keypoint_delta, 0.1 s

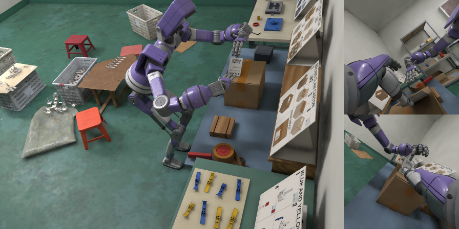R 141 1129 1380, 15 94 30, 41 -34 84, 30, tips 55 104 74, 27 144 96, 4 153 102, -18 145 98. L 230 1024 1567, -26 69 -67, 25 72 65, 96, tips 16 7 123, 21 -106 124, 4 -106 125, -12 -107 122. Base. Camera 1326, -10 67 73, 99 14 0

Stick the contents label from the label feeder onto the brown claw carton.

R500500500t500500500i500500500m500499500r500499500 L503520509500499500500500500t500500500i500500500m500500500r500500500 B500500500
